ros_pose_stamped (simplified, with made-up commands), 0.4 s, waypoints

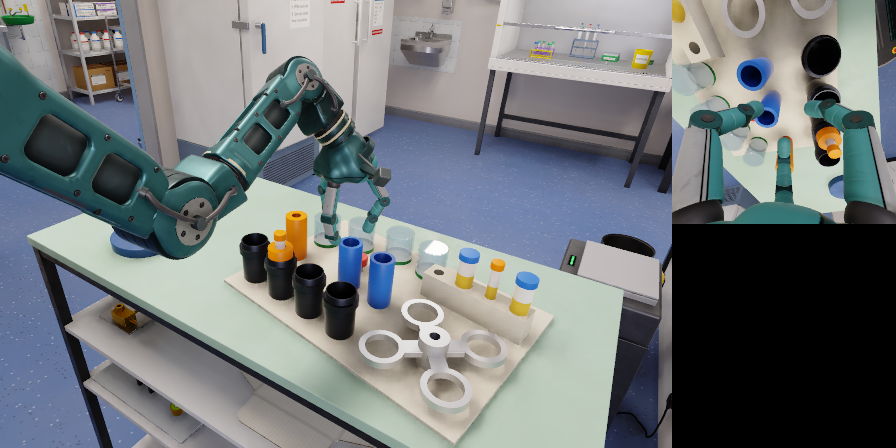R 598 -112 160, 3 -4 -100, -49 87 -5, 56, tips 0 -36 152, 31 18 152, -31 18 152. Base. Camera -14 -369 528, 80 36 -48, 42 -90 3
pose: {position: {x: 0.5983, y: -0.1122, z: 0.1598}, orientation: {x: -0.253, y: 0.967, z: -0.024, w: 0.008}}
gripper: {position: 0.0555}
thumb: {thumb_x: 0.0000, thumb_y: -0.0363, thumb_z: 0.1523}
index: {index_x: 0.0312, index_y: 0.0180, index_z: 0.1525}
middle: {middle_x: -0.0310, middle_y: 0.0179, middle_z: 0.1523}
base: {forward: 0.0000, left: 0.0000, turn_left: 0.000}

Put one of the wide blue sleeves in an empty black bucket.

pose: {position: {x: 0.6193, y: -0.1744, z: 0.1371}, orientation: {x: -0.108, y: 0.994, z: -0.002, w: 0.000}}
gripper: {position: 0.0562}
thumb: {thumb_x: 0.0000, thumb_y: -0.0367, thumb_z: 0.1523}
index: {index_x: 0.0319, index_y: 0.0181, index_z: 0.1524}
middle: {middle_x: -0.0317, middle_y: 0.0180, middle_z: 0.1522}
